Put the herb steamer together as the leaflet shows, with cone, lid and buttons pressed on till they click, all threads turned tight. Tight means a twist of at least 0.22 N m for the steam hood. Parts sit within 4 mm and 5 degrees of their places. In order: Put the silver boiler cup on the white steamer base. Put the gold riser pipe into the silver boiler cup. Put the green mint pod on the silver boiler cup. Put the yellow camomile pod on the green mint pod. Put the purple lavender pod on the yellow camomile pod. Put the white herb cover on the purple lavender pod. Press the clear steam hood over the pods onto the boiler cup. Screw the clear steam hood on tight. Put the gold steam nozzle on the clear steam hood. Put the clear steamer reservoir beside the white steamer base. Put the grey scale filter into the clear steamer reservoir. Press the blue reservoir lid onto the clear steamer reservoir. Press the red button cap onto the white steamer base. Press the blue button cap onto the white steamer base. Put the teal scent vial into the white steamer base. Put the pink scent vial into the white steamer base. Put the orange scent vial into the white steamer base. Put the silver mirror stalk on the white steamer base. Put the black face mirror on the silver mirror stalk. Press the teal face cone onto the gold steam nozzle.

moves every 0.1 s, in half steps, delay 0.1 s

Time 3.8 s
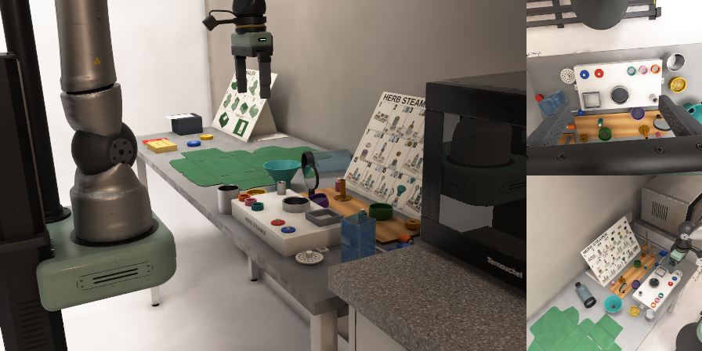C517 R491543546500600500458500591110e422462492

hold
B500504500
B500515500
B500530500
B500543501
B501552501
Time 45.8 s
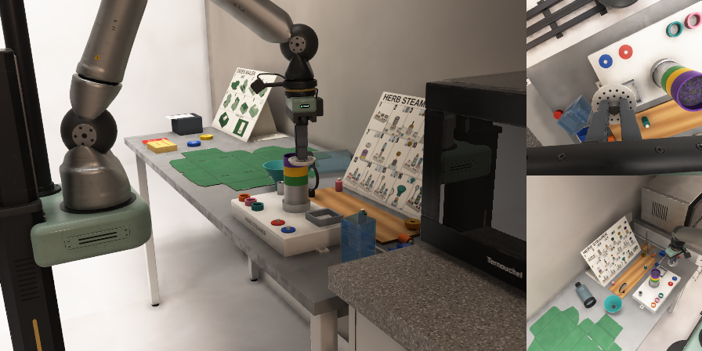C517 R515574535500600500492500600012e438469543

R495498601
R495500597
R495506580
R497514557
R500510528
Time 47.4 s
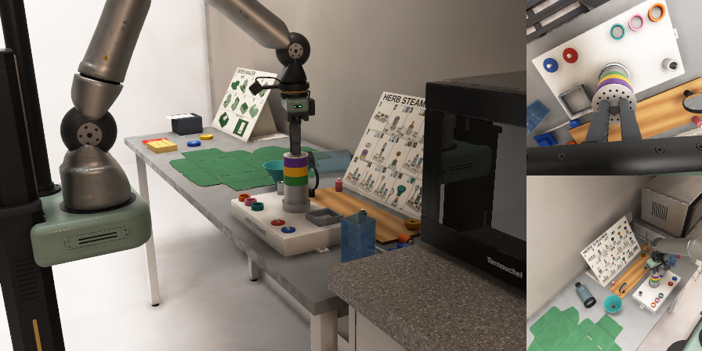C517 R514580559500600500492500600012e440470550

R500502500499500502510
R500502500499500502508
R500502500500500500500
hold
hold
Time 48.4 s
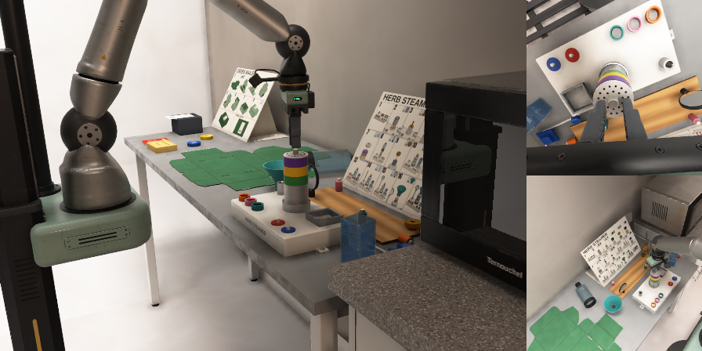C517 R514574561500600500492500600020e438469550

R523504569
R529514586
R530522595
R530524595500496500500
R530524595500480500500
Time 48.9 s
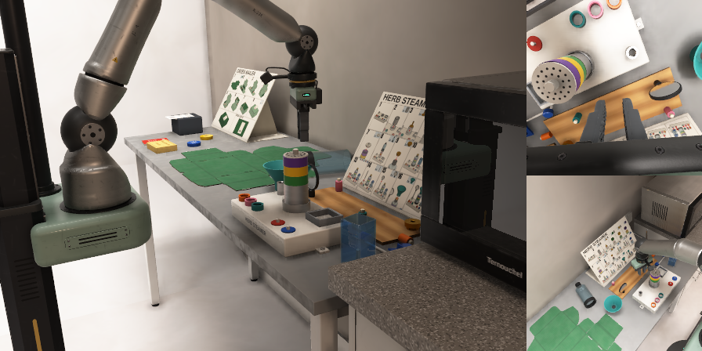C517 R522578584499600499490500600020e447475560

R530524593498460499500
R529524586494434498500
R525522578494414500500
R524518571494406498500
R524518565493404495500
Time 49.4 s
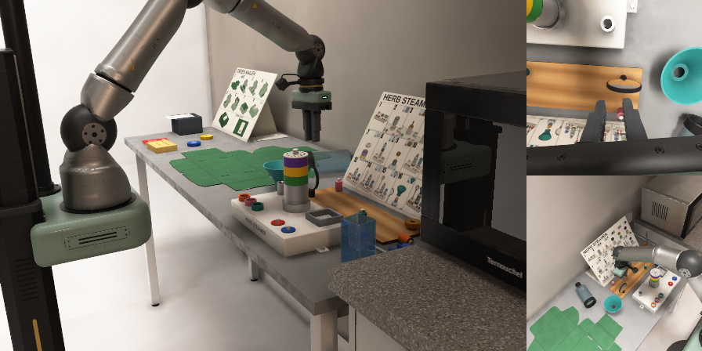C517 R530584608502600495432505573020e458486570

R523516563494404493500
R523516563496406494500
R522516560496406494500
R521516562498406493500
R521516562499404491500
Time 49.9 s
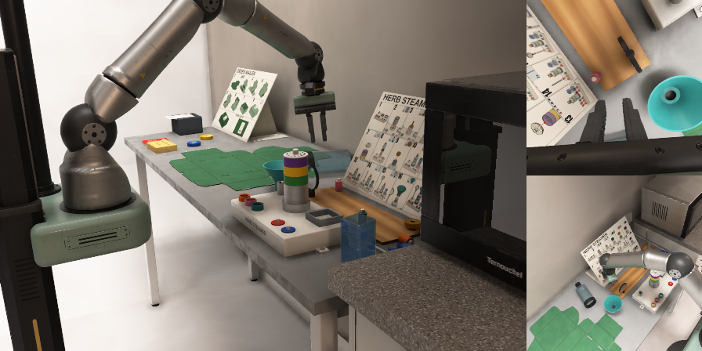C517 R536588625512599497401512490020e465494574

R519514561501404492500
R520514566503404493500
R521516566503406493500
R520518570505406493500
R519518574507404494500
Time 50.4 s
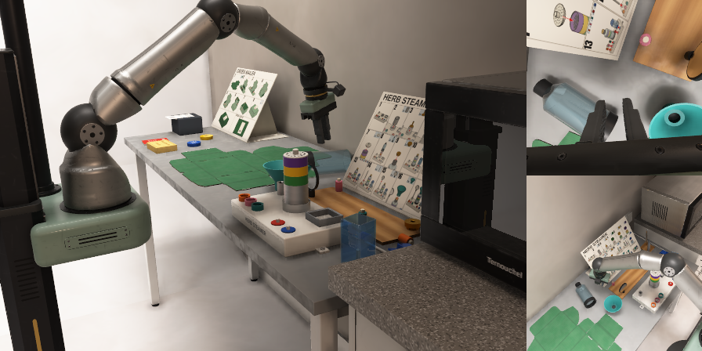C517 R541592643515598512448518416020e474505574

R519518578508404495500
R521518579508412495500
R517518571506432496500
R513514554505456498500
R508508529503480499500
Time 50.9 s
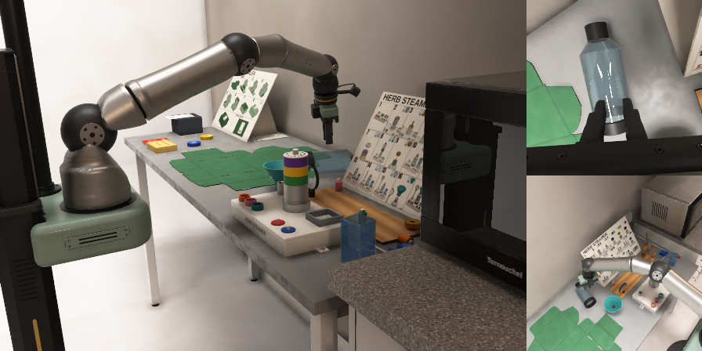C517 R546597662505597525516524404020e482527582

hold
R499500502500500500500
hold
hold
R500500500500500500540
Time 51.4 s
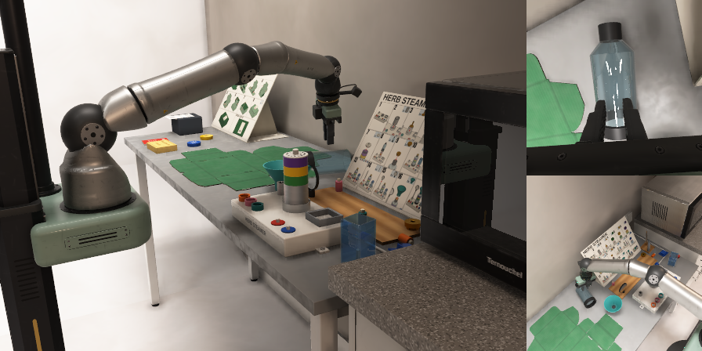C517 R547597663504597525518524405020e482529583

R500500500500500500540
R500500500500500500540
R500500500500500500537
hold
R500500500
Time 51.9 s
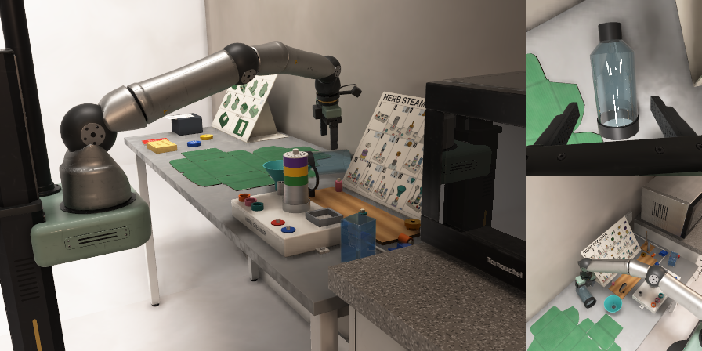C517 R547597663504597525518524405090e482529584

R500504500
R500526504506500500500
R503554510510500502500
R504568517510500502500
R502570522510500502500
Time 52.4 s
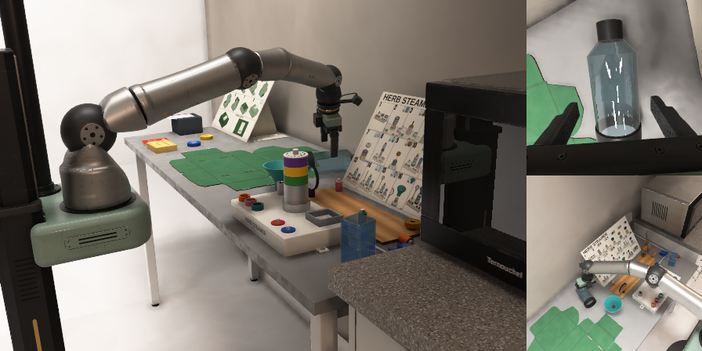C517 R547607666503595531518530406090e484534583

R501558520
R503542514
R501522509
hold
hold
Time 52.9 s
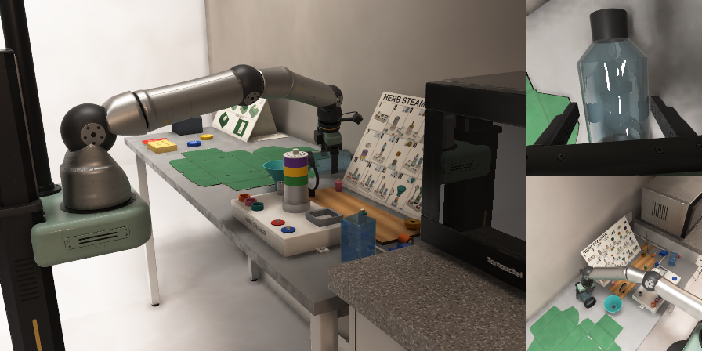C517 R547617669503594533518532407090e485542586

R500500500502500501473
hold
hold
hold
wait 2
R495478496498500499500
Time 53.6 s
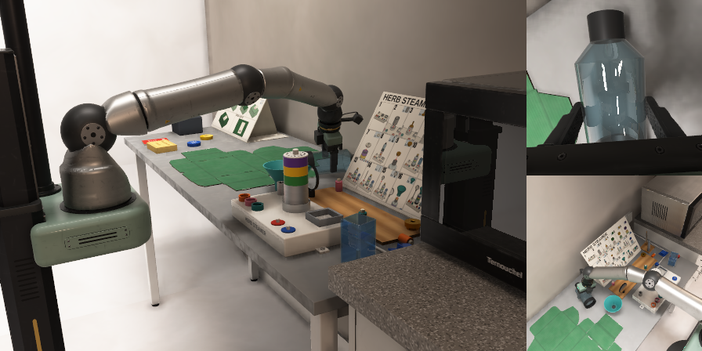C517 R548617669503594534518533407075e485542585

R489454489495504496500
R482434476489512485500
R470428461480520473500
R462420449473526464500
R462420442469532458500
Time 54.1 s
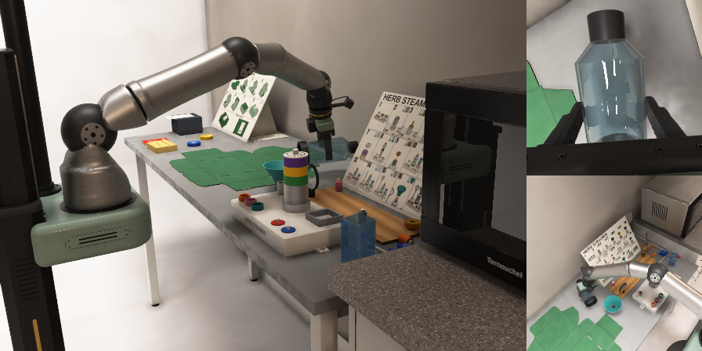C517 R542602662520595522511520403075e476513582

R465422435467536453500
R468424428466536450500
R472430423469536447500
R476436418470536445500
R478442412470534443500
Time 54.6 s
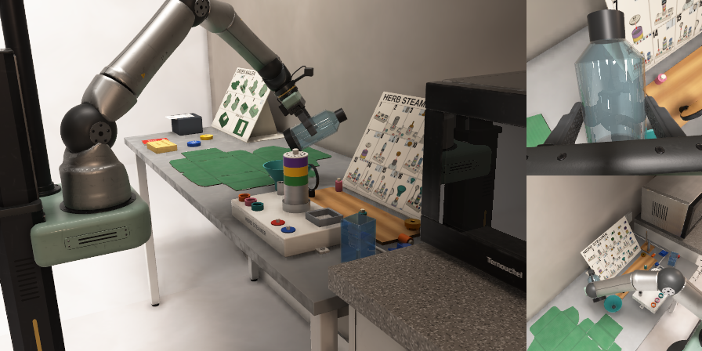C517 R533583643562577482480493402075e447491592

R482446409473532442500e441488531
R483450405474530440500e456500530
R485454402475528439500
R483456401476524441500
R479454400477522444500
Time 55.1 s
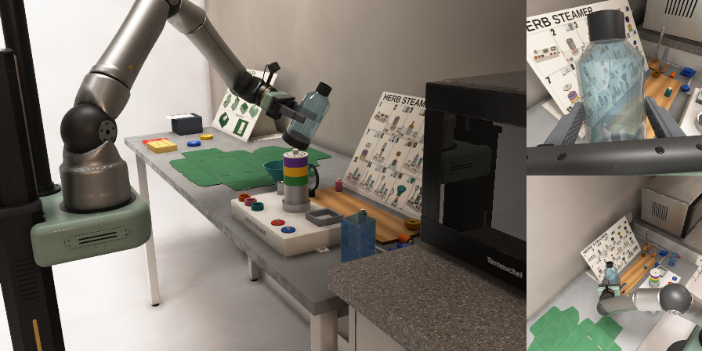C517 R528569617581528449449491414075e434490600

R477454399479518449500
R476458401481514456500
R478462401489508472500
R479466404495504490500
R478468401
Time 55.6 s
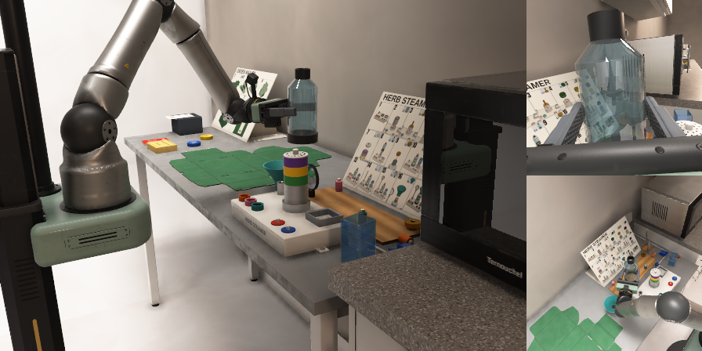C517 R522558589578490438438500422075e431488599

R478472401
R480478402
R481484407
R483498427
R489510451
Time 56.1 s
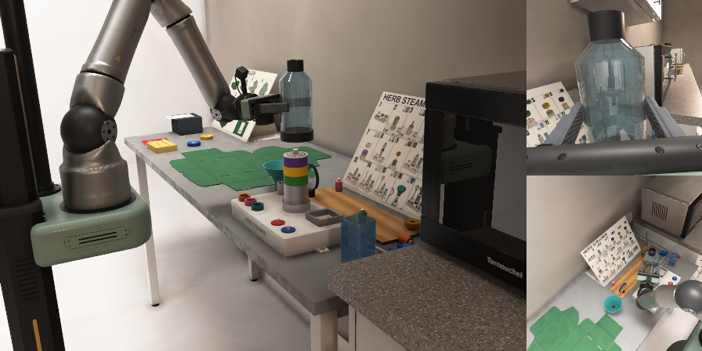C517 R516552562577490438437500422075e429478587

R496510477
R498504493
hold
hold
R500504500
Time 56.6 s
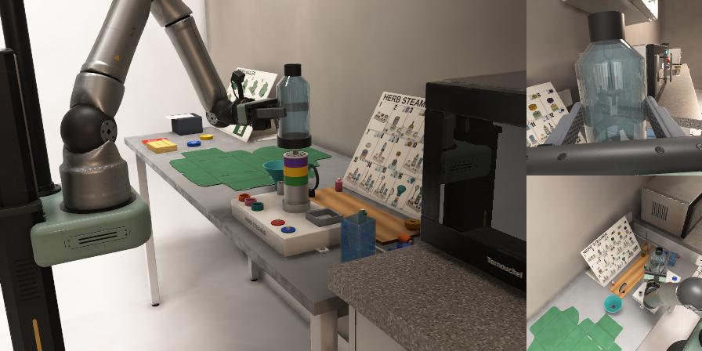C517 R515554558577490437437500422075e430479587

R500510500
R500516500
R500518500
R500530500
R500542500
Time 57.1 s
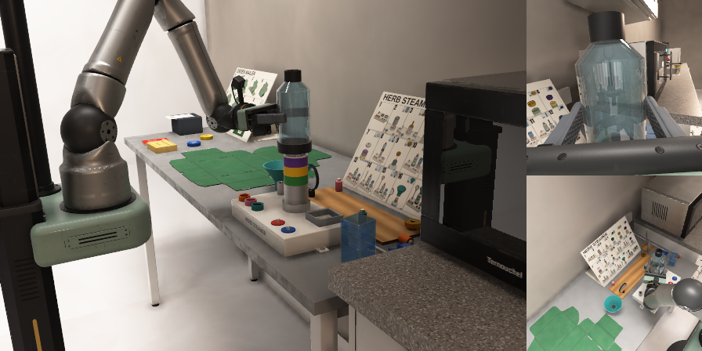C517 R515559558577490437437500422075e433482591

R501548503
R500548500
R500548500
R500548500
R500548500
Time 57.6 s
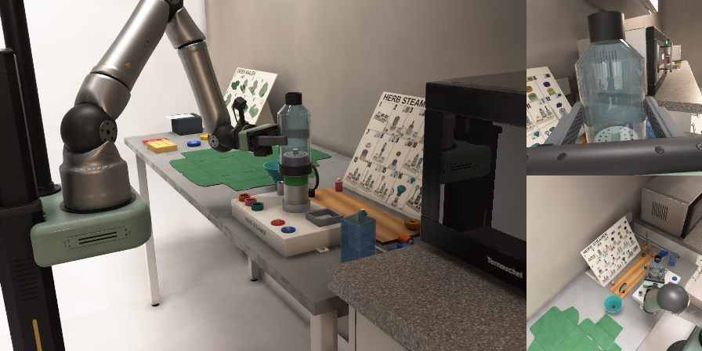C517 R515572558577490437437500422075e440493600

R500546500
R500548500
R500548500
R500548500
R498546499
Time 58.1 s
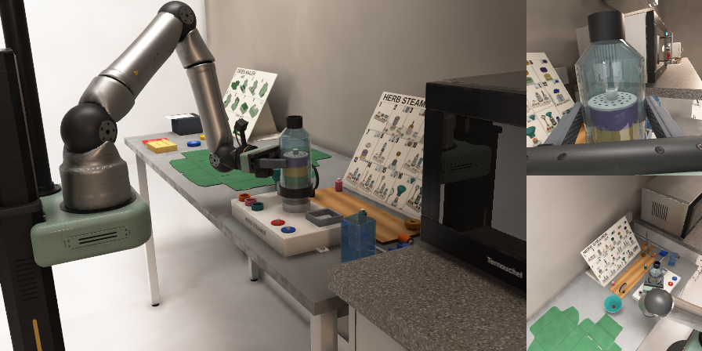C517 R515586558577490437437500422075e446506608

R498534499
R500520500
R500510500
hold
hold
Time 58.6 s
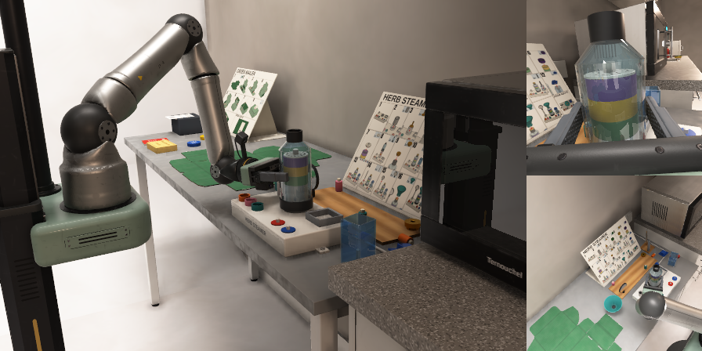C517 R515591558577490437437500422075e448511610

R500500500
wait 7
R500500500500500500510
hold
hold
hold
hold
hold
R479504515
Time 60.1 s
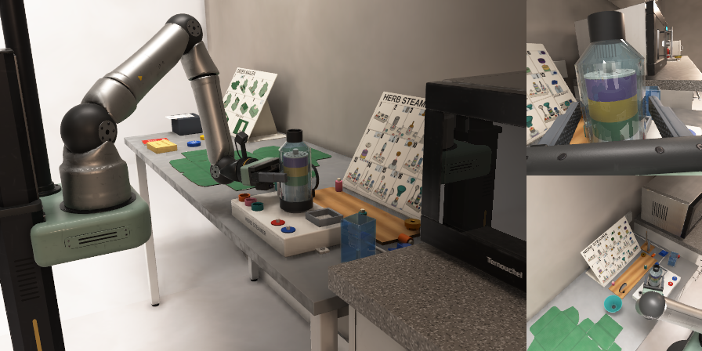C517 R515591558577490437437500422085e448511610

R460506532
R450506541
R451504539501500503500
R463492524512500513500
R480482507522502526500
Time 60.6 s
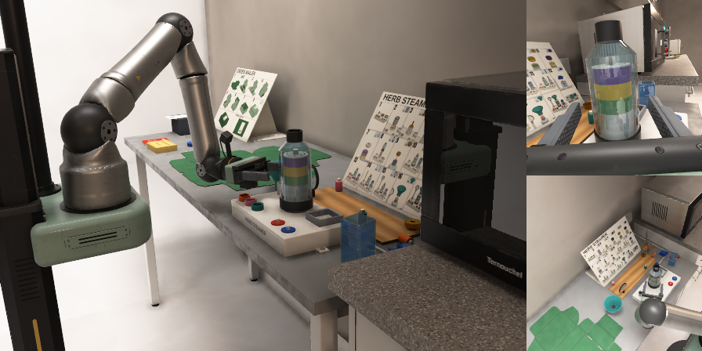C517 R503592567578495437437500422085e440506611

R493478495530502538500
R500480494538500547500
R504482491541500550500
R505482491539500549500
R504482495539500549500
